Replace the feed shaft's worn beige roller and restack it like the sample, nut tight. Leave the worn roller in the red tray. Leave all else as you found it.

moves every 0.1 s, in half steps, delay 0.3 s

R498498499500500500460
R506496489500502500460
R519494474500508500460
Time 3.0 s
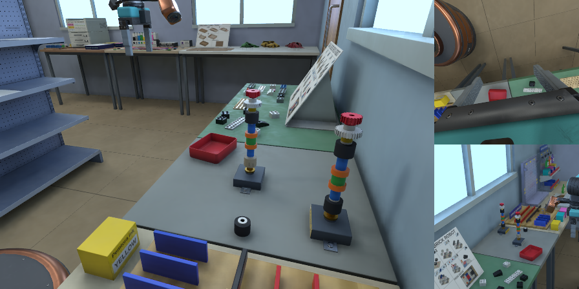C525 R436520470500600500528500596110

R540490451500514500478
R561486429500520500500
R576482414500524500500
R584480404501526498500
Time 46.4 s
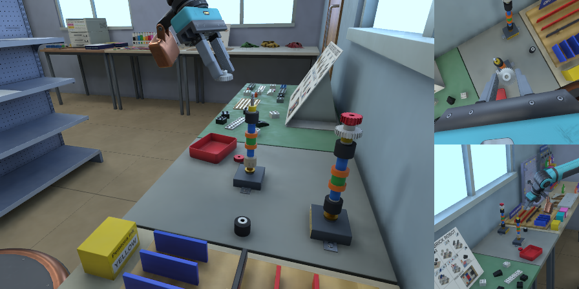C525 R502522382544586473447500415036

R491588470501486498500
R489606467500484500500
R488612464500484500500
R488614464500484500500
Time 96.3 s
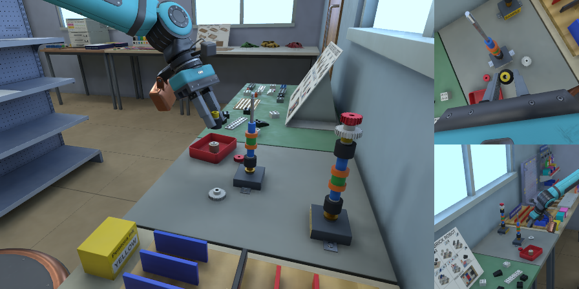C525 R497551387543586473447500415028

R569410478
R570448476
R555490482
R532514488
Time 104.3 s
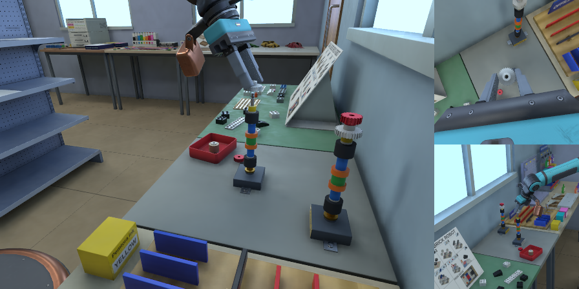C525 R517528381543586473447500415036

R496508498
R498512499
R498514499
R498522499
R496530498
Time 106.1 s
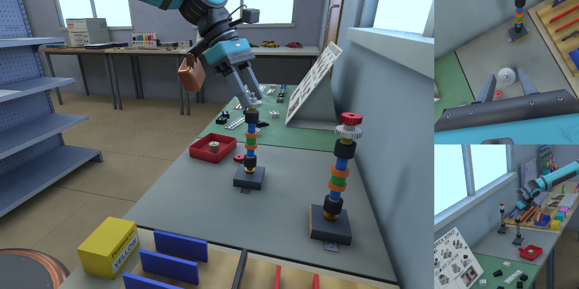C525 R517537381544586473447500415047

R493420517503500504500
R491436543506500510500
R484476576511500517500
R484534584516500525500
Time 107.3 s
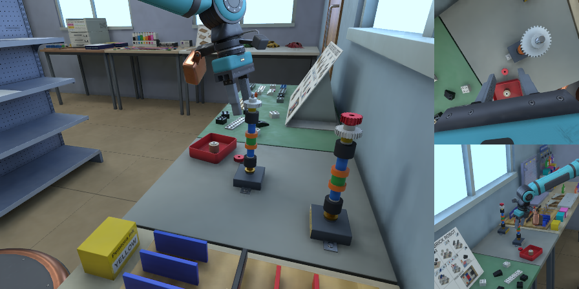C525 R514548399521597487447500415047

R491594520513500518500
R492560514509500512500
R496530507
hold
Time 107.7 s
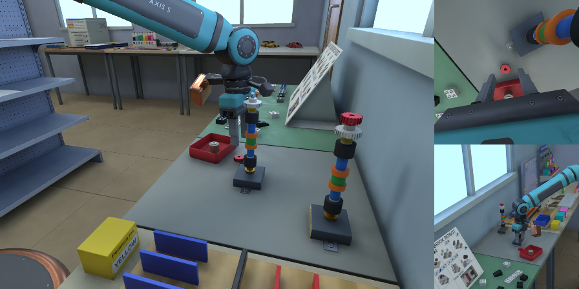C525 R512570404506600496447499415047

hold
hold
R498512499
R499528497
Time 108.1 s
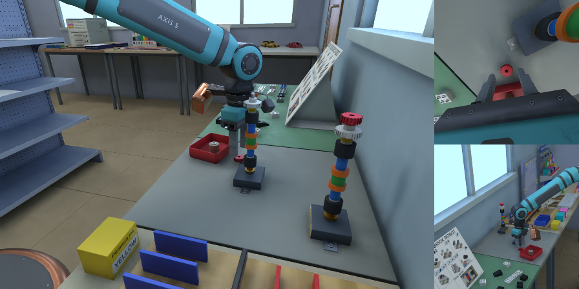C525 R512578406500600500447500415047

R499538497
R499534497
R500518500
R498506499
hold
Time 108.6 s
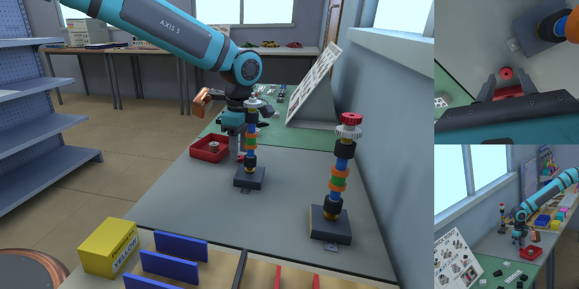C525 R512582405500600500447500415047

hold
R498498499500500500477
hold
hold
R498496499
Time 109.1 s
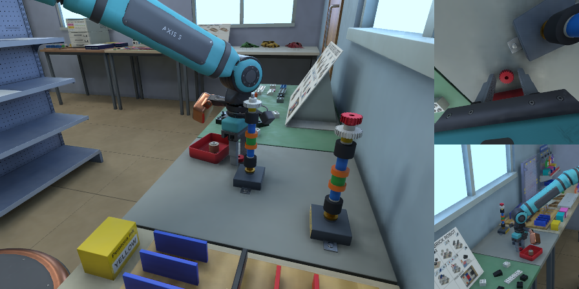C525 R512585406500600500447500415047

R498492499
R498476499500500500495
R497452496
R493420492500494500500
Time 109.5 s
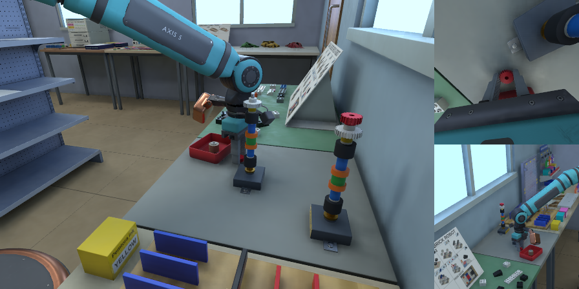C525 R512585406500600500447500415028

R491394484500488500500
R484378475500482500500
R481374467500478500500
R478372465500476500500
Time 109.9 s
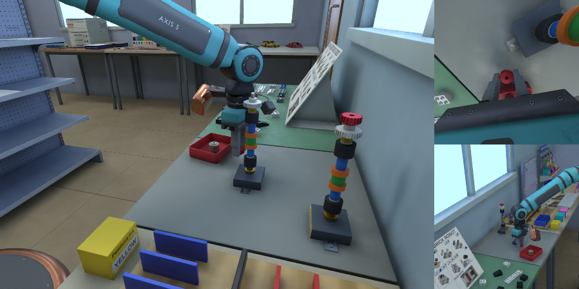C525 R512577405500600500449500414028

R479372463500474500500
R478372465500474500500
R481372464500474500500
R486376458500474500500
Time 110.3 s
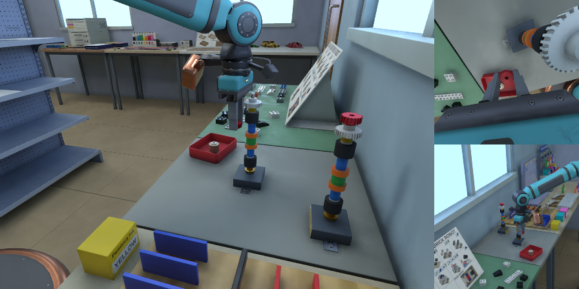C525 R509556400500600500460500408028

R500384450500472500500
R530416437500472500500
R557452429498472499500
R561496438498480499500
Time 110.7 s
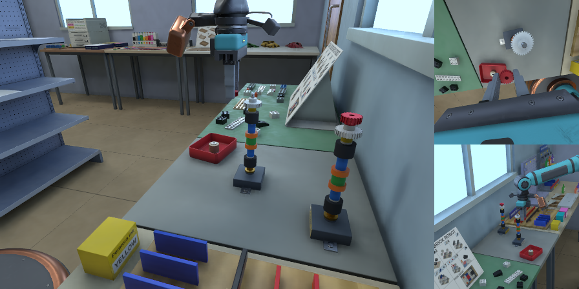C525 R506534393500600501475501403028

R543522458498488499500
R518524480
R505510491498498499500
hold
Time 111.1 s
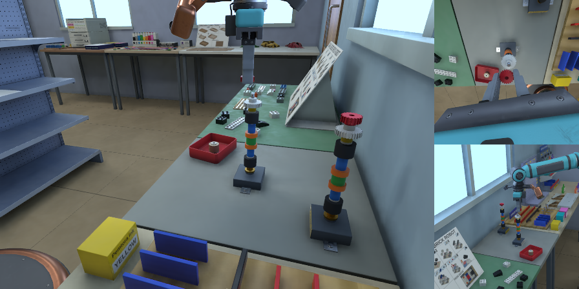C525 R515527383500600501490501400028

hold
hold
R498502499
R498506499
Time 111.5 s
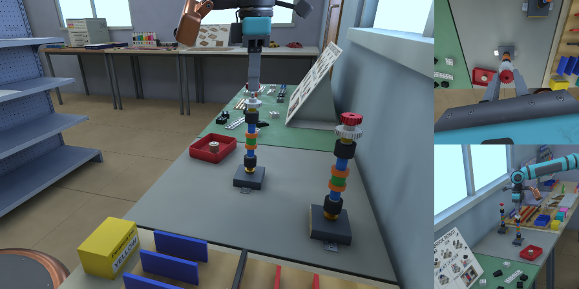C525 R516530381500600500492500400028

R498510499
R498510499
R496508498
R496506498
hold
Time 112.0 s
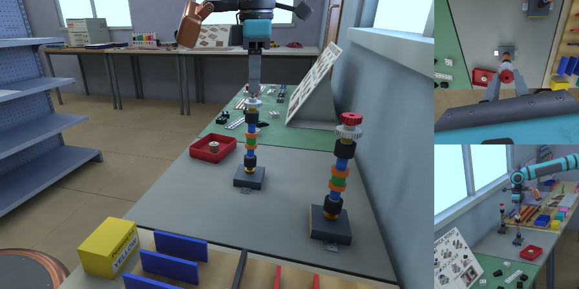C525 R517531381500600500492500400028

hold
R496500498500544500500
R496500498500590500500
R496500498500628500500
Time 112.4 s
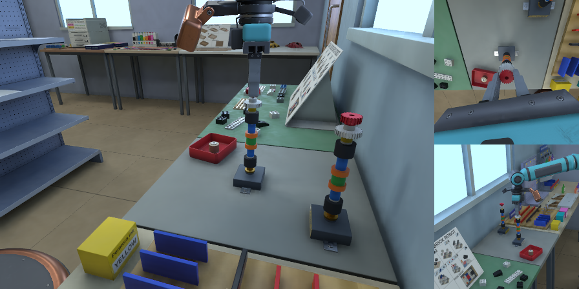C525 R517532381500600500492500400028

R496500498502636501500
R496500498500638500500
R496500498500636500500
R496500498501638498500
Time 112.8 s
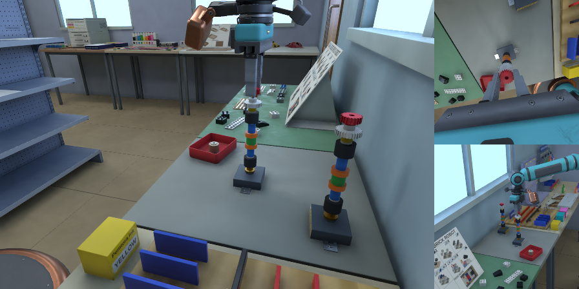C525 R517532381500600500462500407028

R496500498501638498500
R496500498501638498500
R498500499500636500500
R498500499500636500500
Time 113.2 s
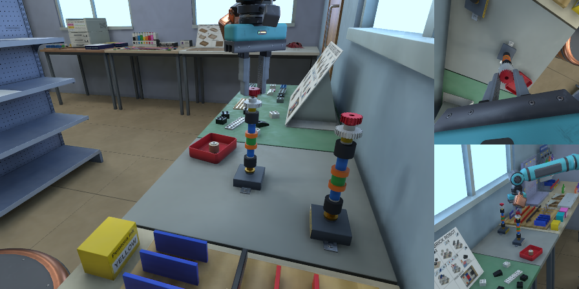C525 R516532381500600500404500473028

R498500499500638500500
R498500499500638500500
R498500499500638500500
R498500499500638500500
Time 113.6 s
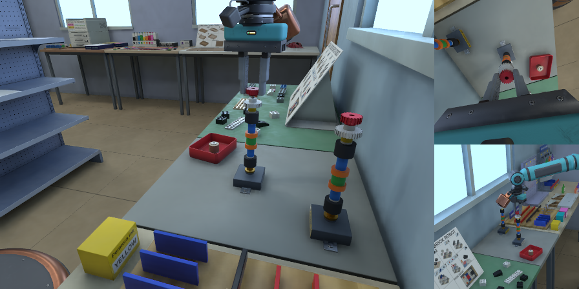C525 R516532381500600500414500551028

R498500499500638500500
R498500499500638500500
R498500499500638500500
R499500497500638500500
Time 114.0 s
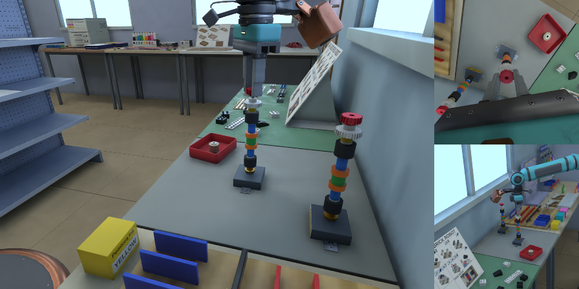C525 R516532381500600500478500598028

R499500497500638500500
R499500497500636500500
R497500496500636500500
R497500496500638500500
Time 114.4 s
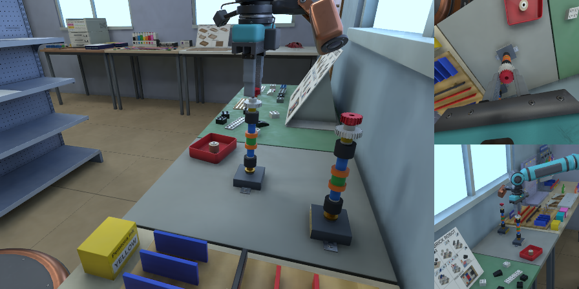C525 R516532381500600500556500583028

R497500496500638500500
R497500496500638500500
R497500496500638500500
R497500496500638500500
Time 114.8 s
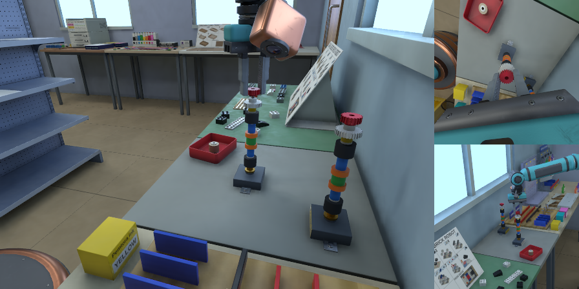C525 R516532381500600500598500517028

R497500496500630500500
R496500498500592500500
R496500498500548500500
hold
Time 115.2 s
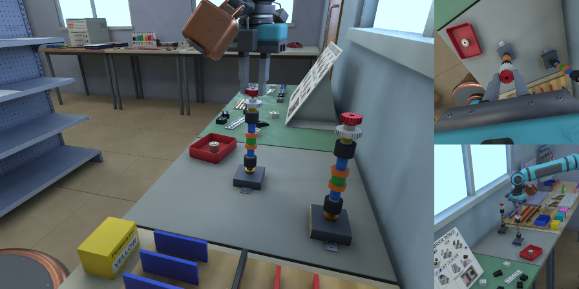C525 R517532381500600500580500440028

hold
R497500496500502500500
hold
hold
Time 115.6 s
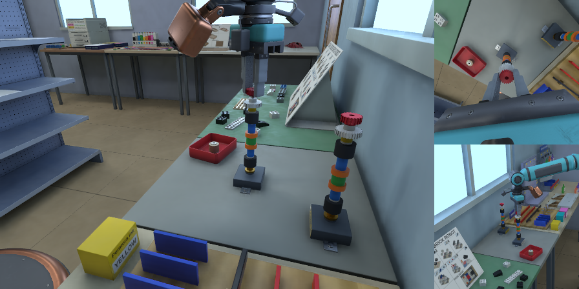C525 R517532381500600500550500414028

R496500498500454500510
R496500498500406500500
R496500498500368500500
R496496498500360500500
R496496498498360499500
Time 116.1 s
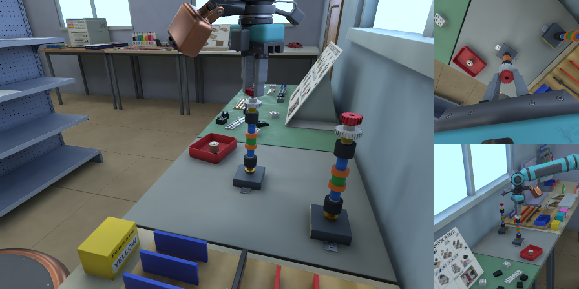C525 R517532381500600500553500415032

R498496499498360499500
R498496499499360497500
R498496499500360500500
R496496498500360500500
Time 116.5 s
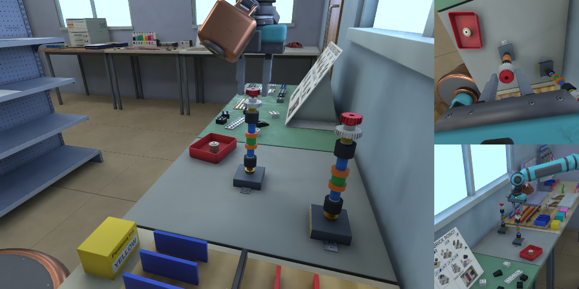C525 R516533381500600500598500479038

R496496498500360500500
R498498499501358498500
R498496499501358498500
R498498499501360498500
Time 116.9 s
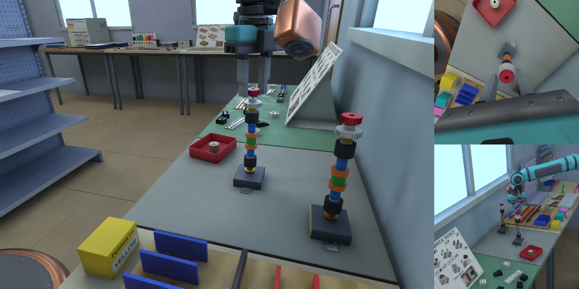C525 R516533381500600500587500550038

R496496498501360498500
R496496498500360500500
R496496498500360500500
R498496499500360500500
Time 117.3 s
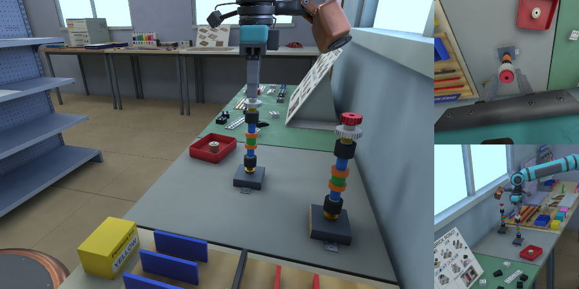C525 R516533381500600500510500599038

R498498499502360501500
R498496499502360501500
R498496499502360501500
R498496499500360500500
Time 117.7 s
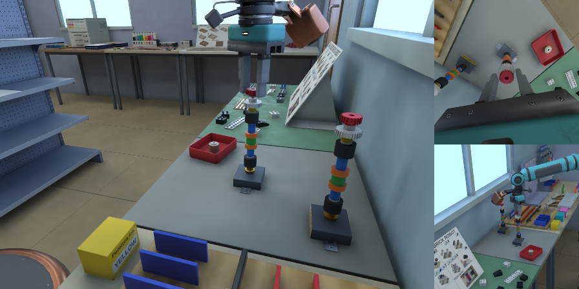C525 R516533381500600499433501575038

R498496499500358500500
R496496498500358500500
R496496498500360500500
R496496498500360500500
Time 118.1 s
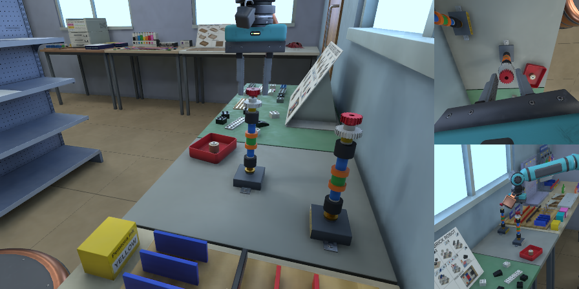C525 R516533381500600500400500501038

R498498499500360500500
R498498499499360502500
R498498499499368502500
R498496499500406500500
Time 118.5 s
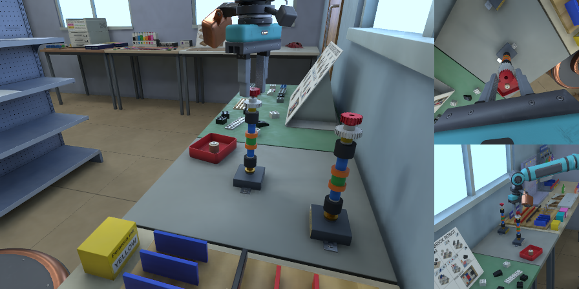C525 R516532381501600500433500426038

R498496499500450500500
hold
hold
hold
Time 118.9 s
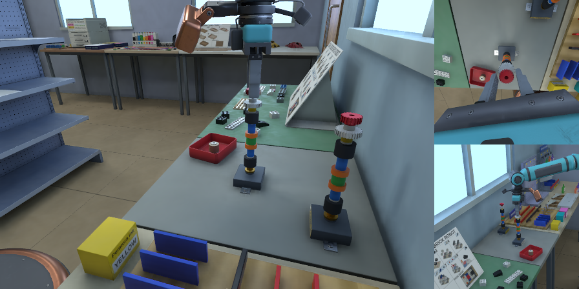C525 R516533381500600500504500400038

R496498498500548500486
R496498498500594500500
R496498498500632500500
R496498498500640500500
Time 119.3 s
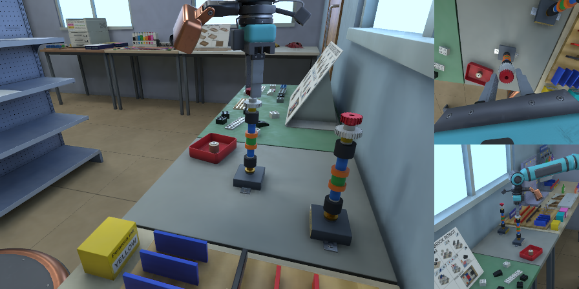C525 R516532381500600500510500401038

R496498498500642500496
R496498498500642500500
R496498498500642500500
R496498498500642500500
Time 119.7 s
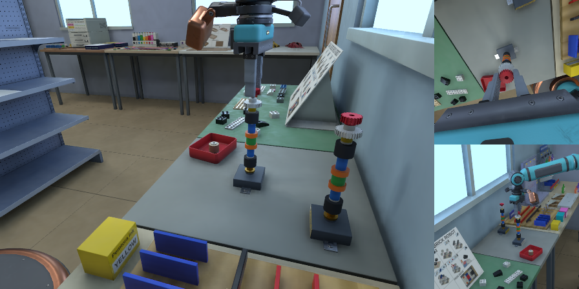C525 R516532381500600500450500413028

R496498498500642500500
R496498498500642500500
R496498498500642500500
R496498498500642500500
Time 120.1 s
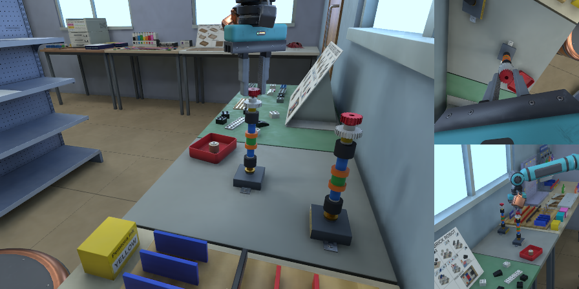C525 R516532381500600500402500479028

R496498498500642500500
R496498498500642500500
R496498498500642500500
R496498498500642500500
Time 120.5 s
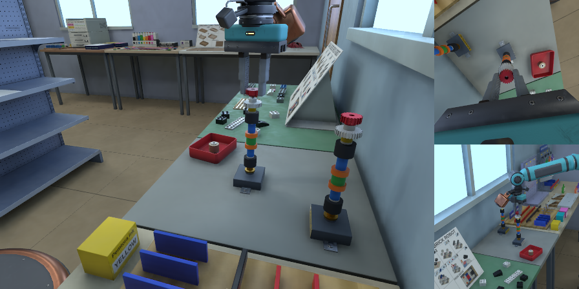C525 R516533381500600500419500559028

R496498498500642500500
R496498498500642500500
R496498498500642500500
R496498498500642500500
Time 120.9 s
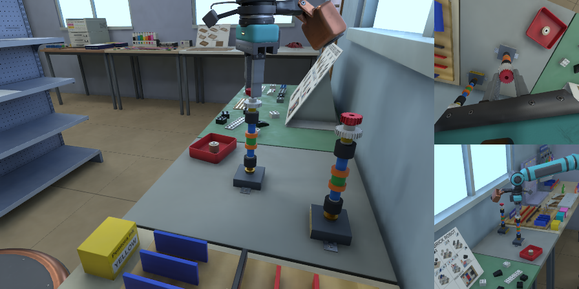C525 R516533381500600500490500599028

R496498498500640500500
R496498498500640500500
R496498498500640500500
R496498498500640500500
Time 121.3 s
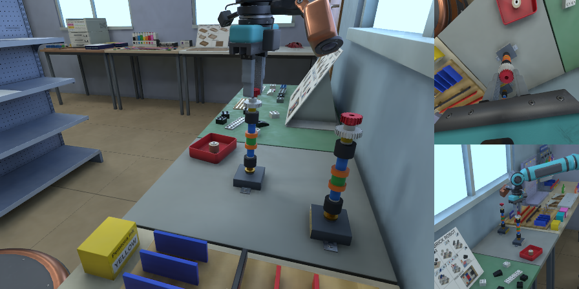C525 R516533381500600500567500574028

R496498498499640502500
R496498498499640502500
R496498498500642500500
R496498498500634500500
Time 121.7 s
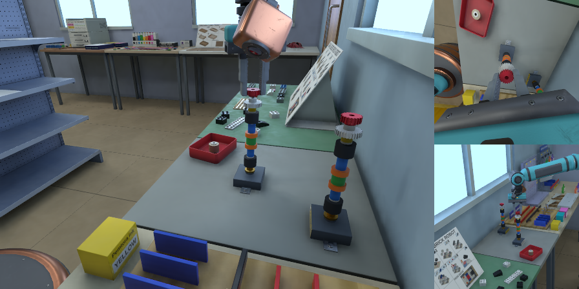C525 R516533381501600500600499500028

R496498498502594501500
R496498498502548501500
hold
hold
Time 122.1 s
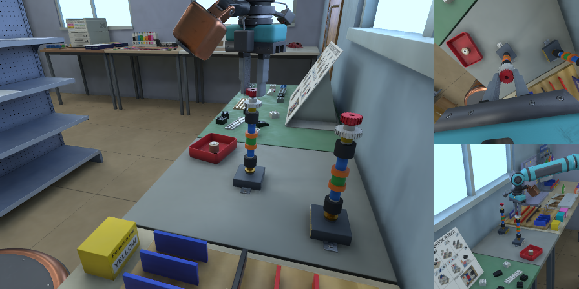C525 R516533381501600500574499433028

hold
R496498498500454500510
R496498498500406500500
R498496499500368500500
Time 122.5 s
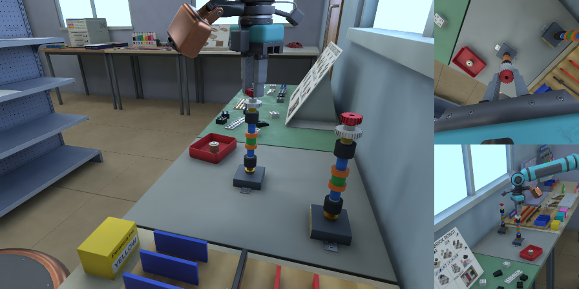C525 R516533381500600500550500413028

R498496499500360500500
R498496499500360500500
R498498499500360500500
R498498499500360500500
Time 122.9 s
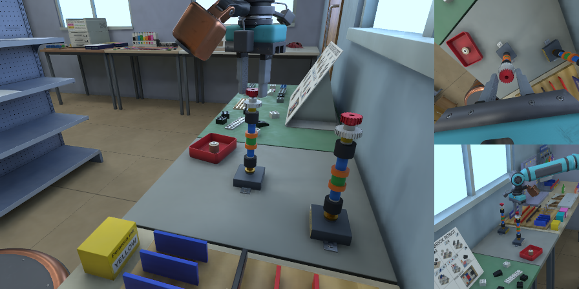C525 R516533381500600500581500441038

R498498499498358499500
R496496498499358497500
R496496498501360498500
R496496498501360498500
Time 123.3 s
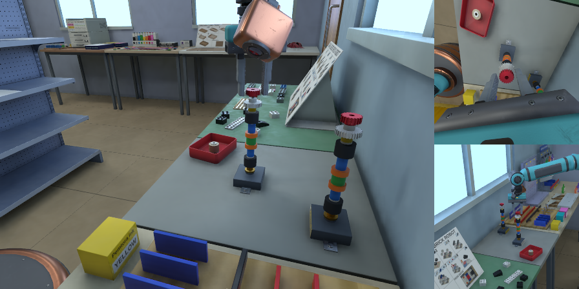C525 R516533381499600500598500520038

R498498499500360500500
R498496499501360498500
R498496499500360500500
R498496499501360498500
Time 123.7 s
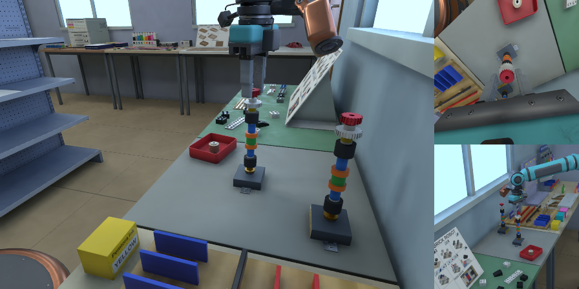C525 R516533381500600500550500586038

R498498499500358500500
R496498498500360500500
R496496498500360500500
R496496498502360501500
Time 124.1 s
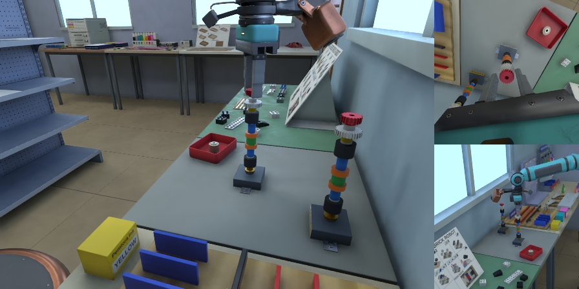C525 R516533381500600500469500595038

R498496499502358501500
R499498497502360501500
R498498499500360500500
R498498499500360500500
